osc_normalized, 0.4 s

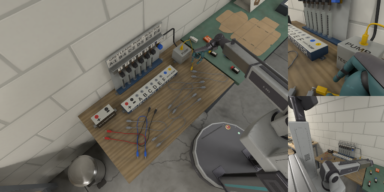R 722 16 835, -36 46 -81, 78 63 1, 11, tips 15 27 122, 15 69 123, 6 37 87, -9 31 78, -18 32 70. Base. Camera 199 753 1949, 38 -20 -90, -50 -87 -2

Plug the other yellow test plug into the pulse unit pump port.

[0.014, 0.001, -0.020, 0.000, 0.000, 0.000, 0.76, 0.000, 0.000, 0.000, 0.000, 0.000, 0.000, 0.000, 0.000, 0.000, 0.000, 0.000, 0.000, 0.000, 0.000, 0.000, 0.000, 0.000, 0.000]
